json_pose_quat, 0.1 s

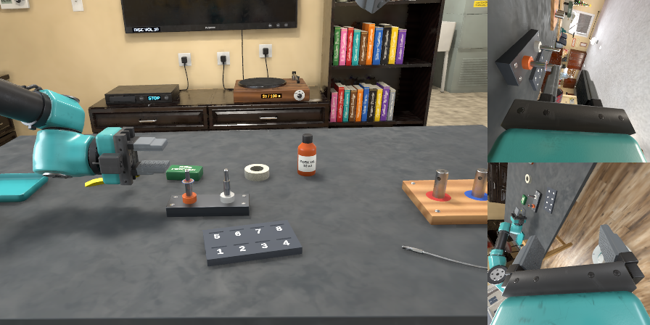R 446 -276 1145, 65 19 -74, -30 -83 -48, 94. L 825 176 904, 36 -93 -1, 0 -1 100, 31. Camera 295 -247 1155, 83 40 -38, 42 -91 -3
{"right": {"position": [0.446, -0.276, 1.145], "rotation": [0.184, -0.903, 0.228, -0.314], "gripper": 0.094}, "left": {"position": [0.825, 0.176, 0.904], "rotation": [0.692, 0.698, 0.129, 0.127], "gripper": 0.031}}

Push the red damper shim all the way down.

{"left": {"position": [0.816, 0.198, 0.927], "rotation": [0.693, 0.698, 0.128, 0.127], "gripper": 0.071}}
